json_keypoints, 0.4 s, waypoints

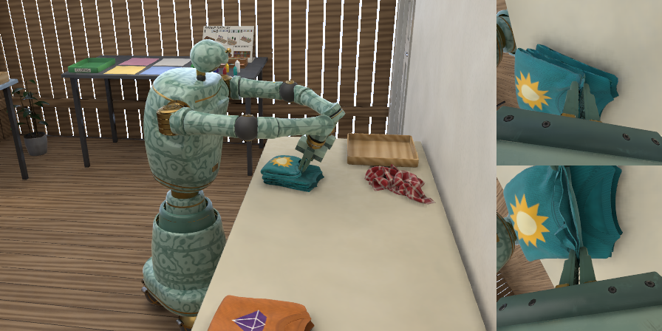R 567 -63 91, -39 14 -91, 92 1 -39, 4. L 565 68 81, -39 -11 -91, 92 0 -40, 5. Base. Camera 1050 -1886 919, -33 85 -40, 94 35 -3
{"right": {"points": [613.0, -79.5, 200.5, 555.3, -62.7, 95.9, 577.8, -62.4, 86.4]}, "left": {"points": [612.5, 80.8, 190.9, 576.8, 67.9, 76.4, 553.9, 68.0, 86.3]}, "base": [0.0, 0.0, 0.000]}

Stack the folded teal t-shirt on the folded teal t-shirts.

{"right": {"points": [625.5, -80.0, 180.9, 566.2, -63.0, 77.5, 584.3, -62.7, 69.0]}, "left": {"points": [624.2, 79.8, 171.3, 582.8, 67.6, 58.9, 564.7, 67.7, 67.4]}, "base": [-0.1, 0.2, 0.000]}
